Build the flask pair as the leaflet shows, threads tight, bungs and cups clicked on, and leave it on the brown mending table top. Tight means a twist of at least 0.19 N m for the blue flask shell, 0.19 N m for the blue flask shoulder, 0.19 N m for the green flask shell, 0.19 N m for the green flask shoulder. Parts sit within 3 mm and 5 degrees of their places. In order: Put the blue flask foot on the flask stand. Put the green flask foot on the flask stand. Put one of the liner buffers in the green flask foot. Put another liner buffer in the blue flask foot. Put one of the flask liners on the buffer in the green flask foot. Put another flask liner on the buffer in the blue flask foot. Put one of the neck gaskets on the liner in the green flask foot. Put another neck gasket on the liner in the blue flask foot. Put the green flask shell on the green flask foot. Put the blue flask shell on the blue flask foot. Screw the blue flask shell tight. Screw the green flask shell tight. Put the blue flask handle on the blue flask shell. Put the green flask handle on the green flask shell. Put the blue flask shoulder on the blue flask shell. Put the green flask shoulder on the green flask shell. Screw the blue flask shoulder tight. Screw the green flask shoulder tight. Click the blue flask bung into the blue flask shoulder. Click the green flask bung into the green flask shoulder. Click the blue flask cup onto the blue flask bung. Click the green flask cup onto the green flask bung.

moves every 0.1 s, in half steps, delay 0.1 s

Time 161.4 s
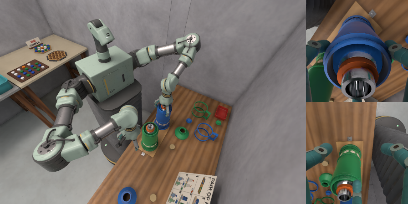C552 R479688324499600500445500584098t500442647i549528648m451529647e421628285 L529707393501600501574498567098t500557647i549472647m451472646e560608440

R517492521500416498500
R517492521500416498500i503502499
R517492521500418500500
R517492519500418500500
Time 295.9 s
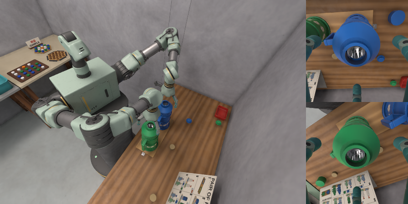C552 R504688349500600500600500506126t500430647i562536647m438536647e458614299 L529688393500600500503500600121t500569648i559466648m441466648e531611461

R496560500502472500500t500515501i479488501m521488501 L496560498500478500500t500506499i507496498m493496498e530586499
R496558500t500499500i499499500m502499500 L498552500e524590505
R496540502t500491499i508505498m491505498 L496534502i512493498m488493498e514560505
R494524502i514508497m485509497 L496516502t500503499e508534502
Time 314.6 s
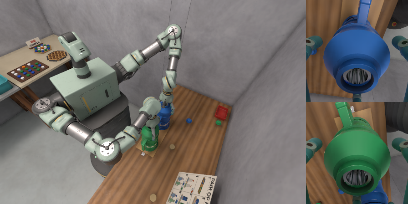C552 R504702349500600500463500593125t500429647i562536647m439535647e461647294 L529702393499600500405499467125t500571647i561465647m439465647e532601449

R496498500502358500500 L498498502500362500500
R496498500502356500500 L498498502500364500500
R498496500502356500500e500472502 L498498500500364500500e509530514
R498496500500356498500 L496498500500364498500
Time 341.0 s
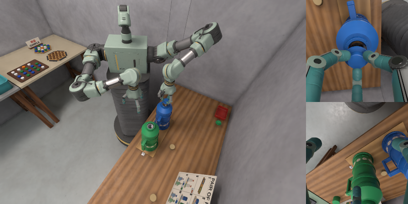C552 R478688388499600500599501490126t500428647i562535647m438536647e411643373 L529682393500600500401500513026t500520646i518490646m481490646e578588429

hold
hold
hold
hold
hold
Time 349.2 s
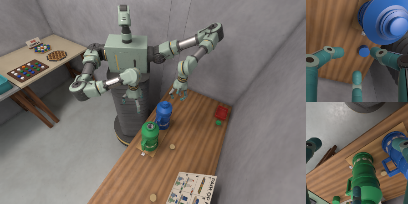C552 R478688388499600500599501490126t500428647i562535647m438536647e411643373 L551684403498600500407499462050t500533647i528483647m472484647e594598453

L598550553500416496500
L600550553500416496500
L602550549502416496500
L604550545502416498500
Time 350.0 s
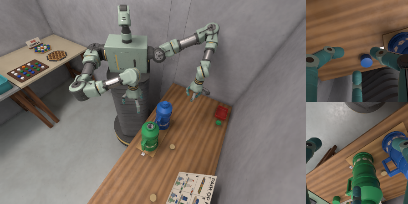C552 R477688388500600500599500490126t500428647i562535647m438536647e410643373 L584701417498600500477500403050t500533647i528483647m472484647e598607477

L605550487502418498500
L603550475502416498500
L602548467502416498500
L600548463500416498500
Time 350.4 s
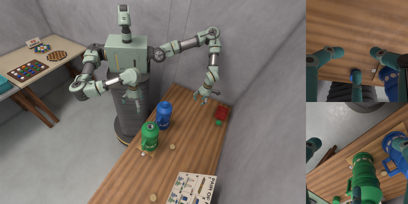C552 R477688388500600500599500490126t500428647i562535647m438536647e410643373 L602710415498600500523501403050t500533647i528483647m472484647e601614475

L600548459500418498500
L600548459500418498500
L600548459500418498500
L600548459500418496500
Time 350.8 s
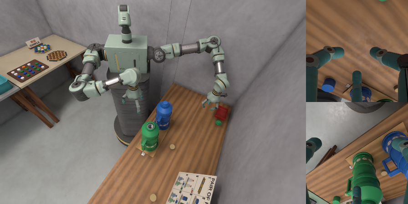C552 R477688388500600500599500490126t500428647i562535647m438536647e410643373 L619718408498600500565501424050t500533647i528483647m472484647e605625469

L600548459500418496500
L600548459500418498500
L598554463500418498500
L588560466500424498500
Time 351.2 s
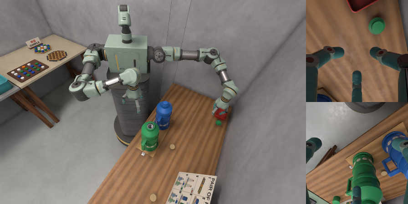C552 R477688388500600500599500490126t500428647i562535647m438536647e410643373 L636727401499600500592501462050t500533647i528483647m472484647e606643461

L563566475500446498500
L537564484
L514544493
hold
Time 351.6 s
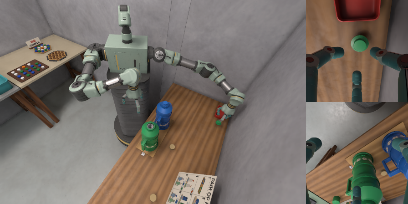C552 R478688388499600500599501490126t500428647i562535647m438536647e410643373 L649738396498600500600502496050t500533647i528483647m472484647e603662448

hold
L498496502
hold
hold
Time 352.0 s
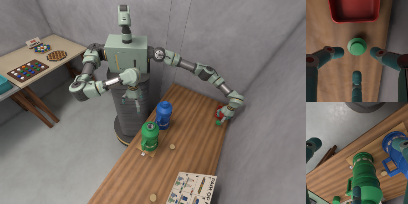C552 R477688388500600500599500490126t500428647i562535647m438536647e410643373 L649741396499600500600501496050t500533647i528483647m472484647e602665446

hold
hold
hold
L494494506
hold
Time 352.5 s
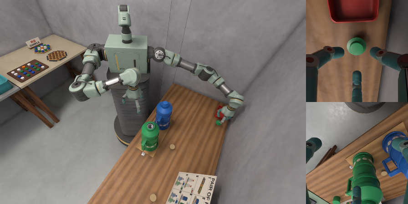C552 R477688388499600500599501490126t500428647i562535647m438536647e410643373 L650741395500600500600500496050t500533647i528483647m472484647e602665445

hold
hold
hold
L496522504
L494548504
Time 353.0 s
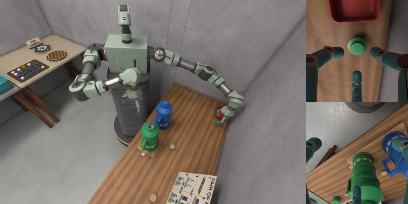C552 R477688388500600500599500490126t500428647i562535647m438536647e410643373 L649741396500600500600500496050t500533647i528483647m472484647e602665446

L494566504
L494564502
L496542502
hold
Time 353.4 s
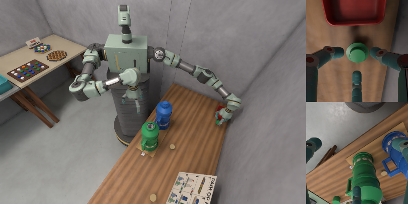C552 R477688388500600500599500490126t500428647i562535647m438536647e410643373 L649750396499600500600501496050t500533647i528483647m472484647e600670442

hold
hold
hold
hold
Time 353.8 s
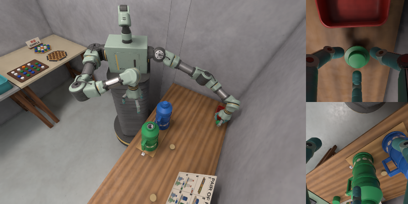C552 R477688388500600500599500490126t500428647i562535647m438536647e410643373 L649753396500600500600500496050t500533647i528483647m472484647e599672441

Lt500491500i492505500m508505500
Lt500488500i489507500m511506500
Lt500488500i489506500m510506500
Lt500496499i494503498m506503498
Lt500493497i490506495m510506495
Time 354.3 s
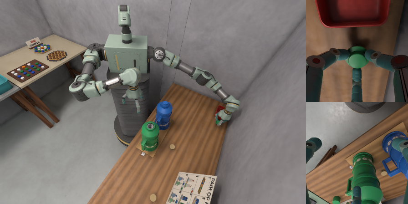C552 R477688388500600500599501490126t500428647i562535647m438536647e410643373 L649753395500600500600500496031t500523647i521488648m479488648e599672441

Lt500489495i485509492m515509492
hold
hold
L490482502
L480456499
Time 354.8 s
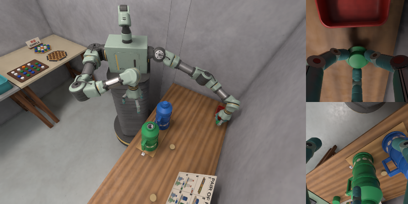C552 R477688388500600500599501490126t500428647i562535647m438536647e410643373 L649753395500600500600500496031t500523647i521488647m479488647e599672441

L458432492498502498500
L427420483498504500500
L397424475500506500500
L379428468500506502500
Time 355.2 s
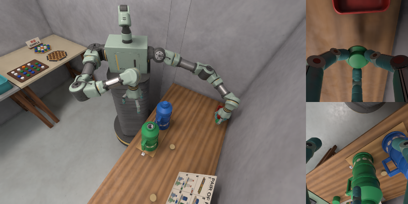C552 R477688388499600500599501490126t500428647i562535647m438536647e410643373 L642743393501600499600499495031t500523647i521488647m479488647e602666448

L375432466500506502500
L374434464500506502500
L376434464500506502500
L376434464500506500500
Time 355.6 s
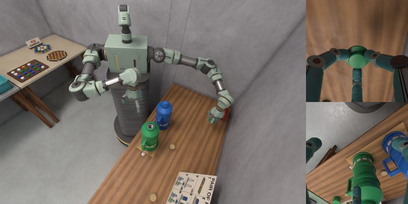C552 R477688388499600500599501490126t500428647i562535647m438536647e410643373 L622733387500600500600500491031t500523647i521488647m479488647e605657454

L376434464500506500500
L376434464500508500500
L376434464500508502500
L378434464
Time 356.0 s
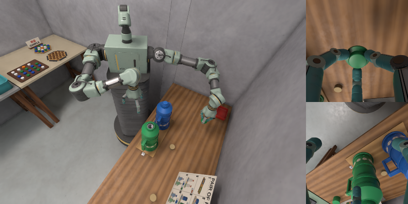C552 R477688388499600500599501490126t500428647i562535647m438536647e410643373 L602722381501600500599499487031t500523647i521488647m479488647e605656452

L376434462500506502500
L376434462500506500500
L376436464500508500500
L376434464
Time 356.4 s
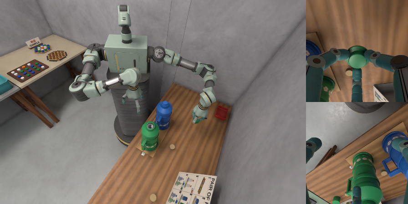C552 R477688388499600500599501490126t500428647i562535647m438536647e410643373 L583712374500600500599500484031t500523647i521488647m479488647e603660443

L376434464500506502500e466496406
L376434464500506502500e464476404
L378434464500506500500e462460404
L378434464500506500500e455454400
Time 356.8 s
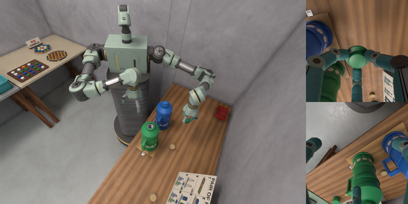C552 R477688388499600500599501490126t500428647i562535647m438536647e411643373 L563702368500600500598500480031t500523647i521488647m479488647e598660429

L378434464500506500500e449454401
L376434464500508500500e441452401
L376434464500508500500e435446403
L376436464e428444407
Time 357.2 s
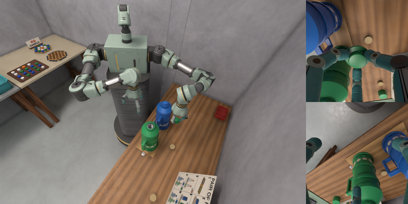C552 R477688388499600500599501490126t500428647i562535647m438536647e411643373 L543692362500600500597500477031t500523647i521488647m479488647e590653413

L376438462500506500500e420450408
L376436462500506502500e412454414
L374446462500506502500e406464417
L372462464500506502500e400462423
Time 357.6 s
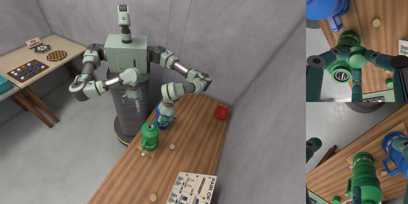C552 R477688388500600500599501490126t500428647i562535647m438536647e411643373 L523682355500600500596500473031t500523647i521488647m479488647e577644398

L387484469498506500500
L417514478
L451526488498504500500
hold
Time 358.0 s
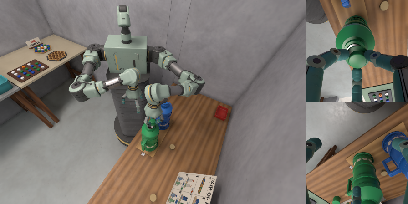C552 R477688388500600500599500490126t500428647i562535647m438536647e411643373 L506680350500600500596500471031t500523647i521488647m479488647e563639387

hold
L498500504
hold
hold
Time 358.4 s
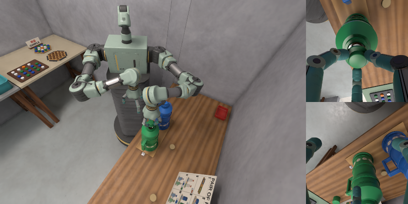C552 R478688388499600500599501490126t500428647i562535647m438536647e411643373 L504682349500600500595500470031t500523647i521488647m479488647e561641386

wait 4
L498498502
L500498502
hold
hold
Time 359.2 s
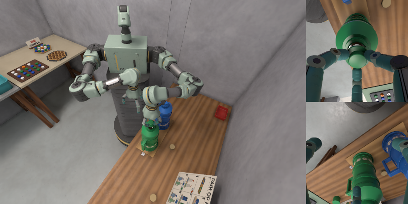C552 R477688388500600500599501490126t500428647i562535647m438536647e411643373 L504683349500600500595500470031t500523647i521488647m479488647e561641386

L498498502
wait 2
L496498502
L494500502502500502500
L492502502
L494506504
L496508504502500502500
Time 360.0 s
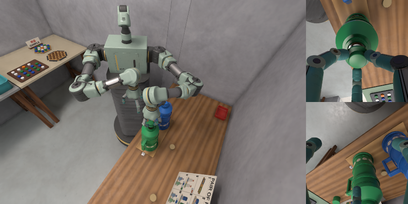C552 R477688388500600500599500490126t500428647i562535647m438536647e411643373 L504683349499600500595501470031t500523647i521488647m479488647e561642386

L498510504
L498510502
L498512502
L498512502
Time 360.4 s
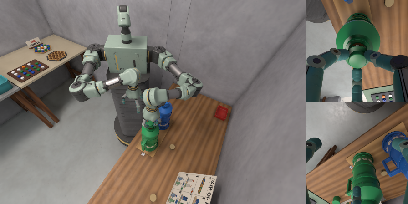C552 R477688388500600500599500490126t500428647i562535647m438536647e411643373 L504685349498600501595502470031t500523647i521488647m479488647e561644386

L498512504
L498512504
L498510504
L498510502
